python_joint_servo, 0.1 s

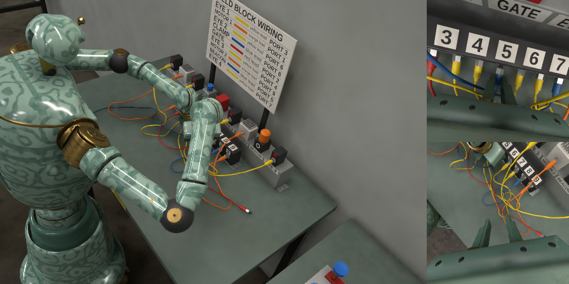R joints 59 68 -20 121 148 -133 33, 414 -317 1073, 17 29 -94, 89 -46 2, 32. L joints 94 -14 -98 57 99 -92 102, 555 -121 896, 31 1 -95, 0 -100 -1, 13. Torso joints 287. Base. Camera -128 -950 1937, 49 50 -71, 79 -60 12
right.servo_j([1.037, 1.189, -0.355, 2.115, 2.583, -2.314, 0.584])
right.gripper.move(0.032)
left.servo_j([1.645, -0.251, -1.707, 0.988, 1.728, -1.611, 1.786])
left.gripper.move(0.013)
torso.move(0.287)
base.move(0.000, 0.000, 0.000)

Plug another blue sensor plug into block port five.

right.servo_j([1.038, 1.186, -0.357, 2.110, 2.582, -2.316, 0.583])
left.servo_j([1.639, -0.258, -1.705, 0.959, 1.716, -1.600, 1.763])
left.gripper.move(0.000)
